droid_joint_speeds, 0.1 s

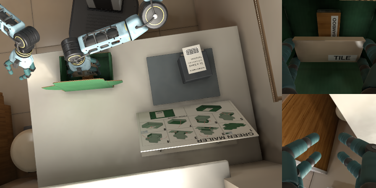R joints 36 35 -65 103 11 -95 -15, 501 -216 910, 44 -39 -81, 37 90 -24, 29, tips 18 -23 131, 19 23 131, -19 23 131, -19 -22 131. L joints 55 22 -80 89 50 -84 -12, 466 50 893, 13 3 -99, -19 98 0, 105, tips 19 60 132, 19 -61 132, -19 -60 132, -19 60 132. Torso joints 811. Base. Camera 685 307 2134, -12 -1 -99, -10 99 0

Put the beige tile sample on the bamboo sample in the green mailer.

[0.00, 0.00, 0.00, 0.00, 0.00, 0.00, 0.00, 0.74, 0.000, 0.000, 0.000, 0.000, 0.000, 0.000, 0.000, 0.000, 0.000, 0.000, 0.000, 0.000, -0.20, -0.13, -0.10, -0.45, -0.17, 0.38, -0.14, 0.20, 0.000, 0.000, 0.000, 0.000, 0.000, 0.000, 0.000, 0.000, 0.000, 0.000, 0.000, 0.000, 0.001, 0.000, 0.000, 0.00]
